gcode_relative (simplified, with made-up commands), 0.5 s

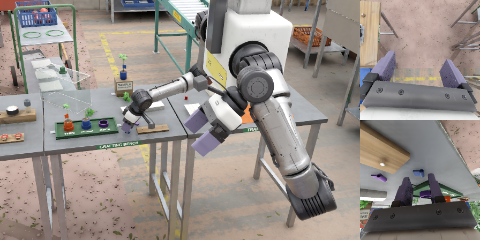R 348 -378 32, 34 -22 -91, 55 83 0, 34. L 301 482 527, 70 -1 -71, -9 -99 -7, 94. Camera 548 1211 1020, -23 -83 -51, -97 24 5

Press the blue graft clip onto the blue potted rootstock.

T1 G91 G1 X3.1 Y-2.0 Z-12.4 A0.0 B0.1 C0.5 S33.6
